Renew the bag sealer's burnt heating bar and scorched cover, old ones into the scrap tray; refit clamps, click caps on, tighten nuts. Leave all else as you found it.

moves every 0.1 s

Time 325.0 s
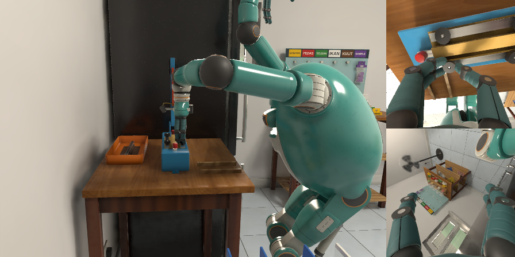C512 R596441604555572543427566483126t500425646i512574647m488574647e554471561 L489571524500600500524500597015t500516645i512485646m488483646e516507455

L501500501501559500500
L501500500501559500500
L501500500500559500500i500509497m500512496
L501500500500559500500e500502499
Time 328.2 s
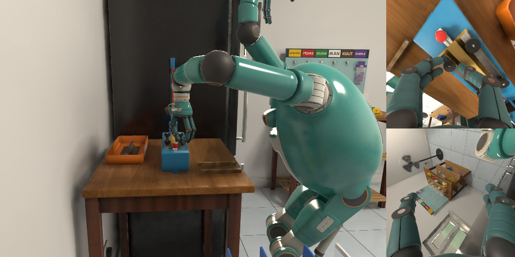C512 R596441604555571543427566483126t500425646i512574647m488574647e554471561 L489571524500600500418500557028t500523645i512478647m488478646e516504455

L500500499500439501500
L500499500500440501500
L500500499500440500500e501494502
L500500499500440500500
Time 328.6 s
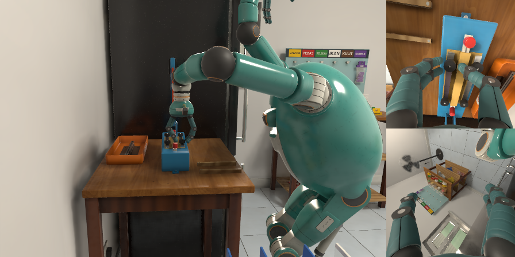C512 R596441604555571543427566483126t500425646i512574647m488574647e554471561 L489571523500600500404500472028t500523645i512478647m488478646e517502455

L500500499500440500500
L501501499500439500500e502494500
L500500499500440501500t500496500i500505500m500504500
L501499500500440501500t500495500i500506500
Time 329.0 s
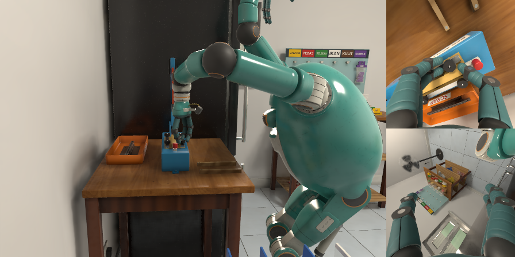C512 R596441604555571543427566483126t500425646i512574647m488574647e554471561 L489571523500600500452500413027t500522645i512478647m488478646e518499455

L501499500500444500500t500495500m500504500
L501500500500464500500t500495500i500505500m500504500e501494502
Lm500504500
Lt500497499i500503499m500501500
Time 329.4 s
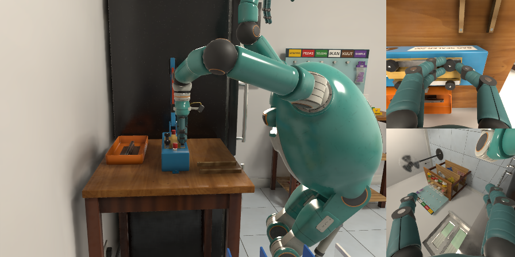C512 R596441604555571543427566483126t500425646i512574647m488574647e554471561 L489571523499600500504500400017t500518646i512484647m488483646e518497456

Lt500494497i500505498m500503499
L499500500500504500500t500490496i500508497m500506498
L499500500500525500500t500490496
L499500501500547499500t500489496i500509497m500507498
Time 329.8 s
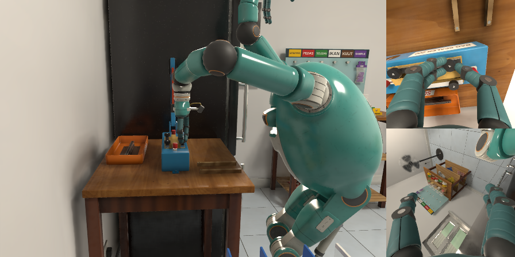C512 R596441604555571543427566483126t500425646i512574647m488574647e554471561 L489571523500600500479500402015t500516645i512485647m488484646e518498456

L499500501500558499500m500506498
L499500501500561500500e499505499
L500500501500561500500t500489496
L500500501500561500500t500488495i500510496m500507497
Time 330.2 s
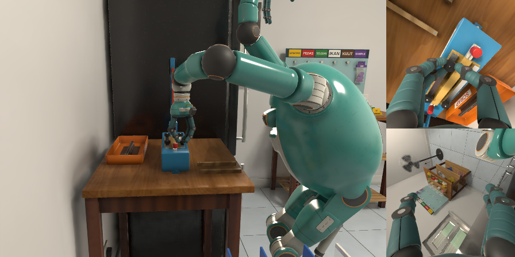C512 R596441604555572543427566483126t500425646i512574647m488574647e554471561 L489571523500600500411500455014t500516645i512485647m488485646e517501455

L500500501500561499500t500486494i500511496m500508497
L500500501500561499500t500485494i500512496m500509497e499504500
L500500501500561500500
L501500501500561500500t500486494
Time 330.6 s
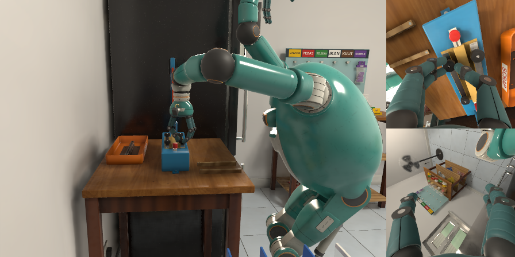C512 R596441604555572543427566483126t500425646i512574647m488574647e554471561 L489571524500600500409500542014t500515645i512485647m488485646e517503455

L501500501500561500500
L501500501500561499500e499504500
L501500500500561499500
L501500500500561500500
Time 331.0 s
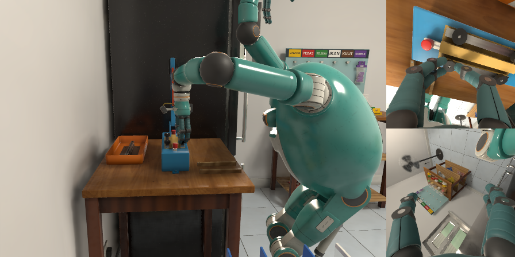C512 R596441604555572543427566483126t500425646i512574647m488574647e554471561 L489571524500600500477500597014t500516645i512485647m488485646e516505455

L501500500501561500500e500502499
L501500499500561499500t500488495i500511496m500508497
L500500499500561500500t500486494i500512495m500509496
L500500499500560500500
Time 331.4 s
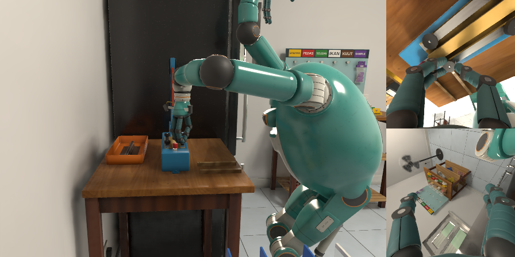C512 R596441604555572543427566483126t500425646i512574647m488574647e554471561 L490571524500600500562500579014t500516645i512485647m488485646e516507454

L500500499500560499500t500488495i500510496m500507497
L500500499500561499500t500487495i500511496m500508498e500502499
L500500499500561500500t500486494m500509497
L500500499500561500500
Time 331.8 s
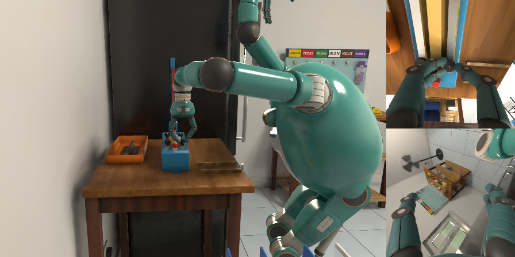C512 R596441604555571543427566483126t500425646i512574647m488574647e554471561 L490571523499600500600501501014t500516645i512485647m488485646e516509454

L499500499500561499500t500488495i500510496m500507497
L499500500500561499500t500490496i500508497m500506498
L499500500500561500500t500497499i500503499m500502499e500502499
L499500500500556500500t500501500i500499500m500499500
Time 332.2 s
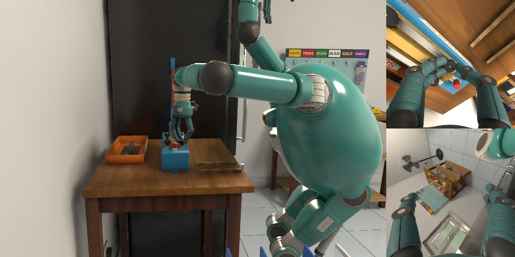C512 R596441604555571543427566483126t500425646i512574647m488574647e554471561 L490571523499600500563500422015t500517645i512485647m488485646e516511453

L499500500500536499500t500502500i500498500m500497500
Lt500503500i500497500m500496500
L500500500500502500500t500503500i500496500m500495500
Lt500504500i500494500m500495501
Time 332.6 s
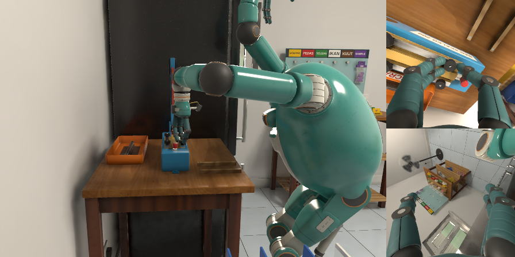C512 R596441604555572543427566483126t500425646i512574647m488574647e554471561 L489571523500600500545500411022t500520646i512482647m488481646e516512453

L500500500500498500500m500497501
L500500500500479500500i500497500
L501500500500457500500
L501500501500446500500e501494500
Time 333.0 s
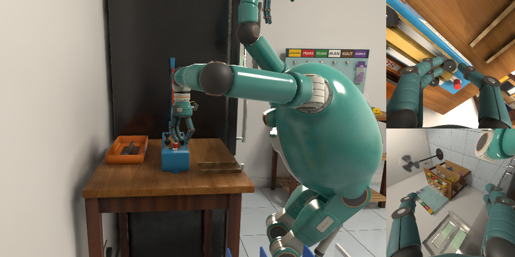C512 R596441604555572543427566483126t500425646i512574647m488574647e554471561 L490571523500600500577500437028t500523646i512478647m488478647e516511453

L500500501500444501500
L500499501500444501500
L500501500500444500500
L500500500500444500500e500495502
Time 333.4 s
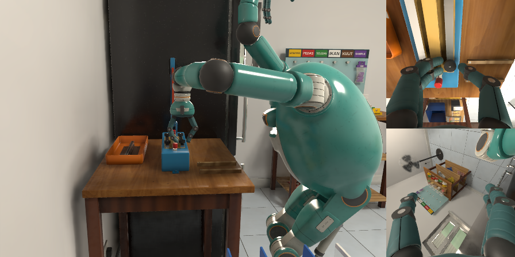C512 R596441604555571543427566483126t500425646i512574647m488574647e554471561 L490571523500600500599500514028t500523646i512478647m488478647e516510454

L500500501500443500500
L500499501500443501500
L499500500500443501500
L499501500500443500500e501493501
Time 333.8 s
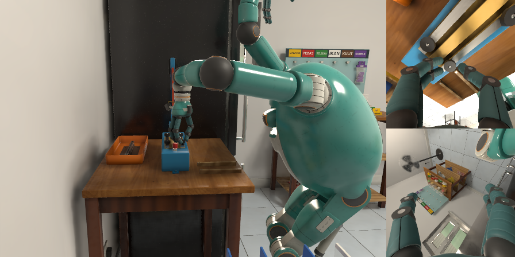C512 R596441604555572543427566483126t500425646i512574647m488574647e554471561 L489571524500600500555500583028t500523646i512478647m488478647e516508454

L499500500500443500500
L499499501500444500500
L500501500500444500500
L500500500500444501500
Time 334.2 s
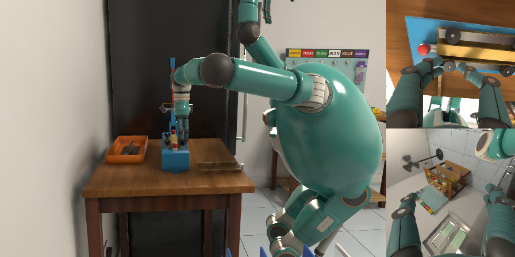C512 R596441604555571543427566483126t500425646i512574647m488574647e554471561 L489571524500600500475500597028t500523646i512478647m488478647e516506454

L500500500500444501500e501493501
L499500500500444500500
L499499499500443500500
L499500499500443500500
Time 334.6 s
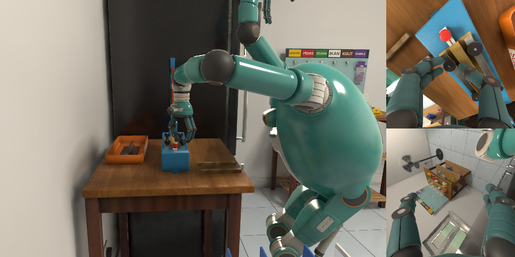C512 R596441604555572543427566483126t500425646i512574647m488574647e554471561 L489571524500600500411500547028t500523646i512478647m488478647e516504455

L500500499500444500500e500495501
L500500499500444500500
L500500499500444500500
L501501499500443500500e502493501
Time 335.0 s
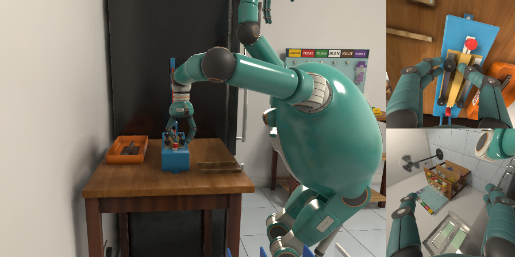C512 R596441604555571543427566483126t500425646i512574647m488574647e554471561 L489571523500600500406500466028t500523646i512478647m488478647e517502455

L501500500499443500500
L500499500499443500500
L500499500500444500500t500496500i500504500m500504500
L501500499500444501500t500495500i500505500m500505500e502494500
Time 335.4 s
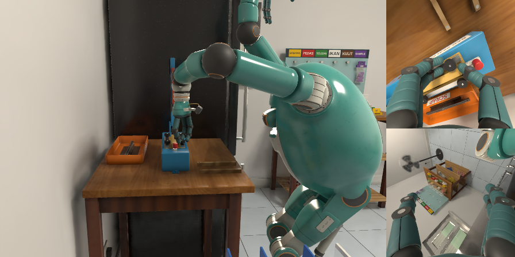C512 R596441604555572543427566483126t500425646i512574647m488574647e554471561 L489571523500600500463500407025t500522646i512479647m488480647e517500455

L501500499500446501500t500495500i500505500m500506500
L500500500500464500500t500495500i500505500m500505500
Lt500496499i500503499m500503499
L500500500500498500500t500491497i500506498m500506498
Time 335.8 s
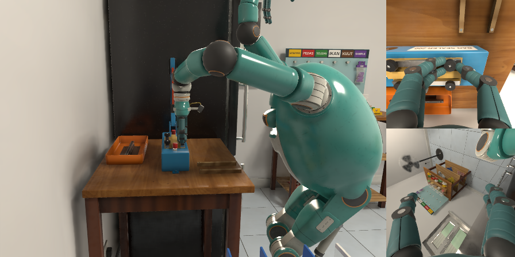C512 R596441604555572543427566483126t500425646i512574647m488574647e555471561 L489571523500600500504500400017t500518646i512483647m488484647e518498456

Lt500486494i500510496m500510496
L500500500500503500500t500485494i500511496m500510496
L500500500500523500500t500485494i500512496m500511496
L499500500500546500500e499503500
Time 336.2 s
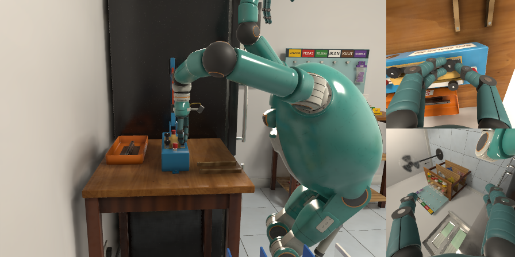C512 R596441604555572543427566483126t500425646i512574647m488574647e554471561 L489571523500600500481500402014t500516645i512484646m488485646e518499455

L499500501500557500500
L500500501500560499500
L500500501500561499500
L500500501500561500500e499505499
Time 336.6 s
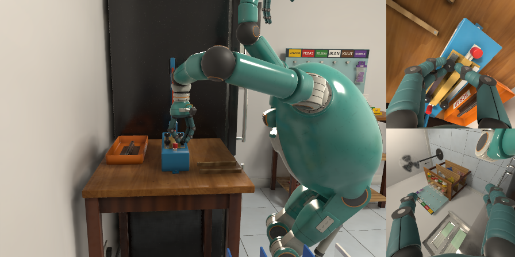C512 R596441604555571543427566483126t500425646i512574647m488574647e554471561 L489571523500600500412500453014t500516645i512484646m488486646e517501455

L500500501500561500500
L500500501500561500500
L500500501500561499500e499504500
L500500501500561499500
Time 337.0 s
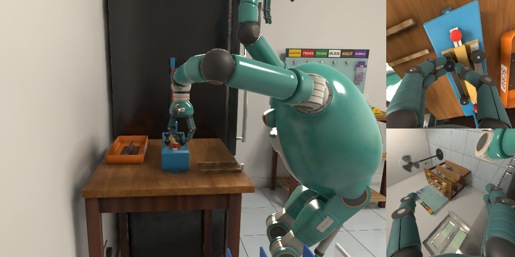C512 R596441604555572543427566483126t500425646i512574647m488574647e554471561 L489571524500600500408500540014t500516645i512484646m488485646e516503455

L501500500500561500500
L501500500501561500500
L501500500500561500500e500503498
L501500500500561500500
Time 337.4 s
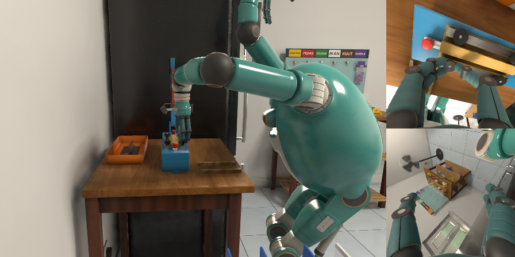C512 R596441604555571543427566483126t500425646i512574647m488574647e554471561 L489571524499600500474500597014t500516645i512484646m488485646e516506454

L500500500500561500500
L500500500500560499500
L500500499500560499500e500502499
L500500499500561500500
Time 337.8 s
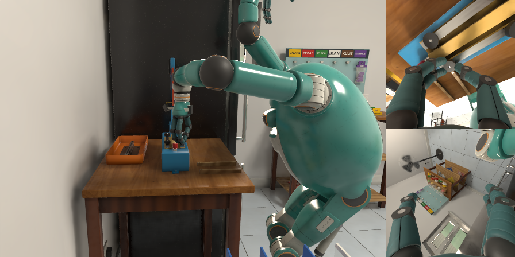C512 R596441604555572543427566483126t500425646i512574647m488574647e554471561 L490571524500600500559500581014t500516645i512484646m488486646e516508454

L500500499500561500500
L500500499500561500500
L500500500500560499500e500504498
L499500500500561499500
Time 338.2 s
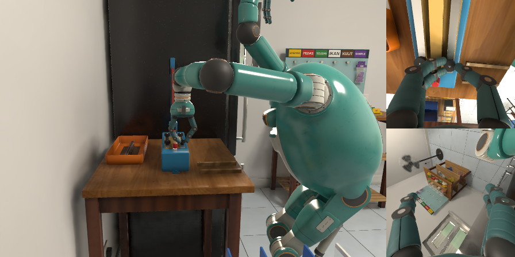C512 R596441604555571543427566483126t500425646i512574647m488574647e554471561 L490571523500600500600500504014t500516645i512484646m488486646e516510454

L499500500500561499500
L499500500501561500500t500489495i500509496m500508497e500502499
L499500500501561500500t500496498i500504499m500503499
L499500500500558500500t500501500i500499500m500499500
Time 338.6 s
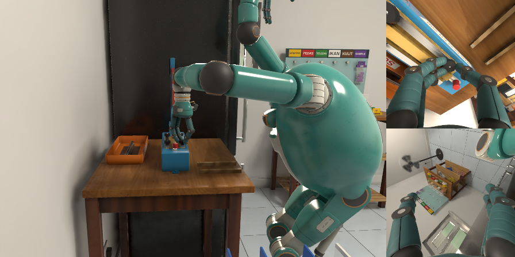C512 R596441604555572543427566483126t500425646i512574647m488574647e554471561 L489571523500600500566500425015t500517645i512484646m488486646e516511453

L499500500500539500500t500502500i500498500m500498500
Lt500502500i500496500m500496500
L500500500500503500500t500503500i500496500m500495500
Lt500504500i500495500m500495500
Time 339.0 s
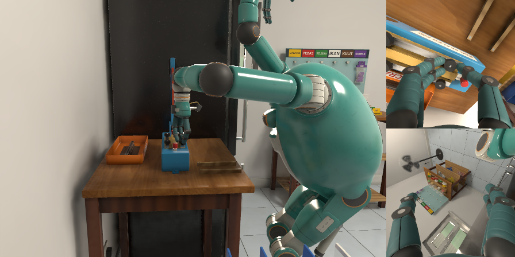C512 R596441604555572543427566483126t500425646i512574647m488574647e555471561 L489571523499600500546500411022t500520645i512481646m488482646e516512453

Li500497500m500496500
L501500500500497500500
L501500500500478500500
L500500500500455500500e501494500
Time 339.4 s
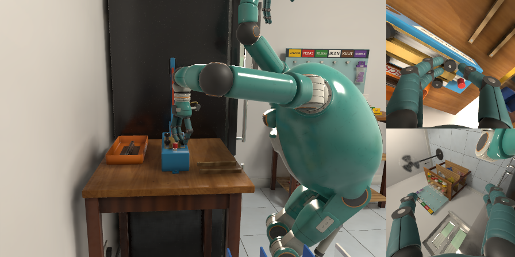C512 R596441604555571543427566483126t500425646i512574647m488574647e554471561 L490571523500600500564500423028t500523645i512478646m488479646e516512453

L500500500500443500500
L500499501500441500500
L501501501500441500500
L500500501500441500500e500495502
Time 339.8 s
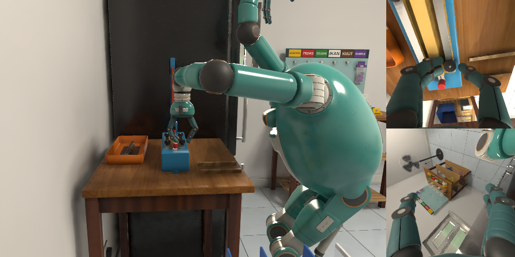C512 R596441604555571543427566483126t500425646i512574647m488574647e554471561 L490571523500600500600500499028t500523645i512478646m488479646e516510453

L500500501500441500500
L500499501500440501500
L500500500500441501500
L499500500500441500500e500494503
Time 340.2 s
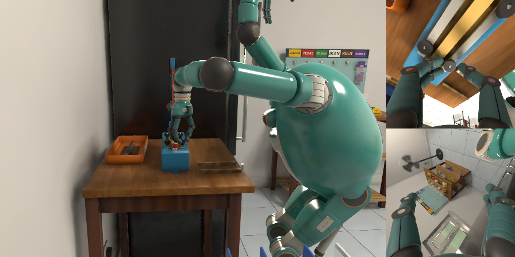C512 R596441604555572543427566483126t500425646i512574647m488574647e554471561 L490571524500600500565500576028t500523645i512478646m488479646e516509454

L499500500500440500500
L499500501500440500500
L499501500500441500500
L499500500500441500500e501493501
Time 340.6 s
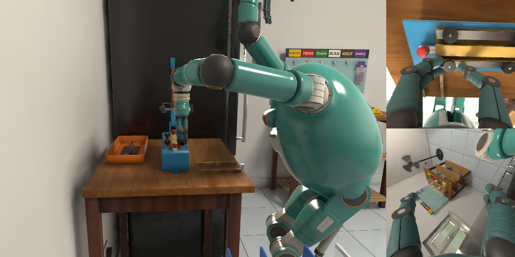C512 R596441604555571543427566483126t500425646i512574647m488574647e554471561 L489571524500600500482500598028t500523645i512478646m488479646e516507454

L500500500500441500500
L500499500499441501500
L500500499499441500500
L499500499500441500500e500494501
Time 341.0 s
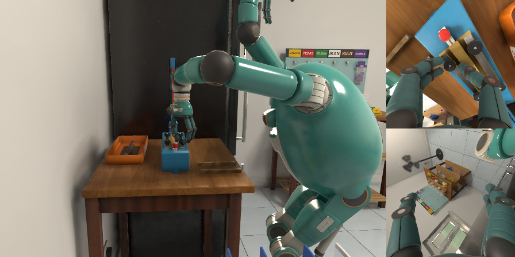C512 R596441604555571543427566483126t500425646i512574647m488574647e554471561 L489571524500600500413500549028t500523645i512478646m488479646e516504455

L499500499500441501500
L500499499500441501500t500497500i500503500m500503500
L501500499500441500500t500495500i500505500m500504500
L500500499500443500500t500495500e502492501
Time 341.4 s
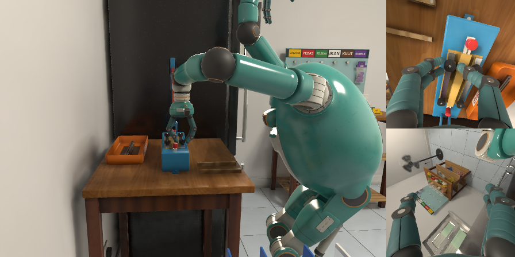C512 R596441604555571543427566483126t500425646i512574647m488574647e554471561 L489571523500600500406500465022t500520645i512481646m488481646e517502455

L500500500500463500500t500495500i500505500m500504500
L500500500500486500500t500496500i500504500m500504500
L500501500500497500500t500493497i500505498m500504498
Lt500487494i500509496m500508497
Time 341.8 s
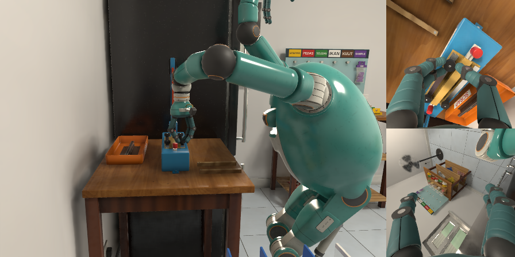C512 R596441604555571543427566483126t500425646i512574647m488574647e554471561 L489571523500600500417500444016t500517645i512484646m488484646e517500455

Lt500485493i500511495m500510496
L500500500500503500500
L500499501500522500500t500485494i500511496m500510497
L500499501500545500500
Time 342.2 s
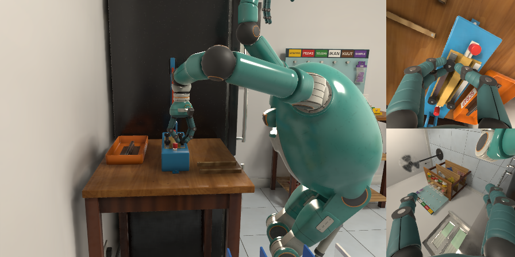C512 R596441604555571543427566483126t500425646i512574647m488574647e554471561 L489571523500600500407500464014t500516645i512485646m488485646e517501455

L500500501500557500500
L500500501500559499500
L501500501500559499500t500485494i500512496m500511496e499503500
L501500501500559500500m500510496
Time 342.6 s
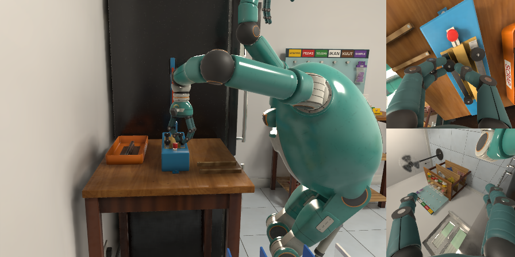C512 R596441604555571543427566483126t500425646i512574647m488574647e554471561 L489571524500600500412500548014t500516645i512485646m488485646e516504455

L501499500500560500500t500486494
L501500500500560500500
L501500500500559500500e500503498
L501500500500559499500i500511496
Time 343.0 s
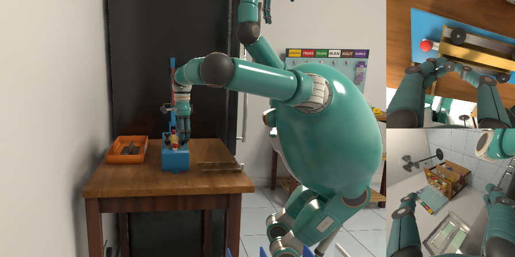C512 R596441604555571543427566483126t500425646i512574647m488574647e554471561 L489571524499600500481500598014t500516645i512485646m488485646e516506454

L501500500500559499500
L500500500500559500500t500484493i500512495m500510496
L500500499500560500500t500486494i500511496e500502499
L500499499500560500500
